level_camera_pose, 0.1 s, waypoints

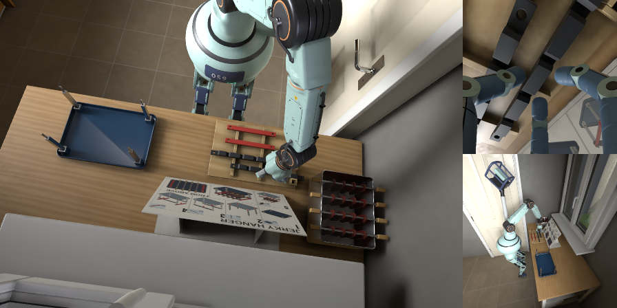R 233 951 244, -8 100 2, -14 1 -99, 34, tips 0 -25 146, 22 13 146, -21 12 146. Base. Camera 993, 10 95 31, 99 -10 0
R558738311492600502486501401034t500500500i500500500m500500500 B500500500

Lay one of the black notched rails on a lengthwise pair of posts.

R558740311493600501486500401034m499500500 B499500500
